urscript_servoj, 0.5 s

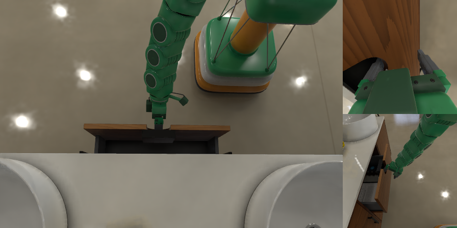R joints -74 23 31 20 60 8 -44, 499 578 124, 1 63 -78, 0 -78 -63, 94. Camera 515 764 994, -7 -26 -96, -100 0 8
servoj([-1.2836, 0.4057, 0.5421, 0.3416, 1.0387, 0.1377, -0.7644])
rq_move(0)

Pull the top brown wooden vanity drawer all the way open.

servoj([-0.9238, 0.3690, 0.5357, 0.4429, 1.2215, 0.0957, -1.3028])
